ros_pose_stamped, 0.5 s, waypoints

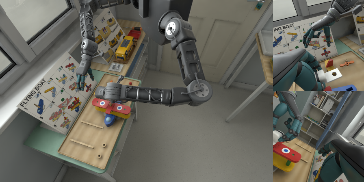R 547 124 167, 17 29 -94, 68 66 32, 96, tips 15 -12 123, 23 106 124, 6 106 125, -10 41 66. L 460 260 169, -25 -26 -93, -74 67 1, 26, tips 15 -26 124, 24 -67 125, 6 -67 125, -10 -42 56. Base. Camera 500 781 867, -23 -55 -81, -91 42 -3
right_pose: {position: {x: 0.5466, y: 0.1245, z: 0.1669}, orientation: {x: 0.374, y: 0.912, z: 0.166, w: 0.023}}
right_gripper: {position: 0.0960}
right_thumb: {thumb_x: 0.0150, thumb_y: -0.0123, thumb_z: 0.1230}
right_index: {index_x: 0.0232, index_y: 0.1056, index_z: 0.1243}
right_middle: {middle_x: 0.0059, middle_y: 0.1064, middle_z: 0.1253}
right_ring: {ring_x: -0.0095, ring_y: 0.0406, ring_z: 0.0658}
left_pose: {position: {x: 0.4598, y: 0.2604, z: 0.1686}, orientation: {x: 0.398, y: -0.899, z: 0.068, w: 0.169}}
left_gripper: {position: 0.0261}
left_thumb: {thumb_x: 0.0152, thumb_y: -0.0262, thumb_z: 0.1243}
left_index: {index_x: 0.0235, index_y: -0.0674, index_z: 0.1254}
left_middle: {middle_x: 0.0060, middle_y: -0.0674, middle_z: 0.1250}
left_ring: {ring_x: -0.0099, ring_y: -0.0425, ring_z: 0.0555}
base: {forward: 0.0000, left: 0.0000, turn_left: 0.000}

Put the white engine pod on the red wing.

right_pose: {position: {x: 0.5466, y: 0.1244, z: 0.1670}, orientation: {x: 0.374, y: 0.912, z: 0.166, w: 0.023}}
right_thumb: {thumb_x: 0.0149, thumb_y: -0.0120, thumb_z: 0.1231}
right_index: {index_x: 0.0226, index_y: 0.1057, index_z: 0.1242}
right_middle: {middle_x: 0.0055, middle_y: 0.1063, middle_z: 0.1253}
right_ring: {ring_x: -0.0095, ring_y: 0.0406, ring_z: 0.0657}
left_pose: {position: {x: 0.4965, y: 0.3262, z: 0.1583}, orientation: {x: 0.403, y: -0.898, z: 0.064, w: 0.163}}
left_gripper: {position: 0.0114}
left_thumb: {thumb_x: 0.0172, thumb_y: -0.0462, thumb_z: 0.1184}
left_index: {index_x: 0.0227, index_y: -0.0560, index_z: 0.1224}
left_middle: {middle_x: 0.0057, middle_y: -0.0583, middle_z: 0.1220}
left_ring: {ring_x: -0.0099, ring_y: -0.0421, ring_z: 0.0562}
base: {forward: 0.0000, left: 0.0001, turn_left: -0.001}
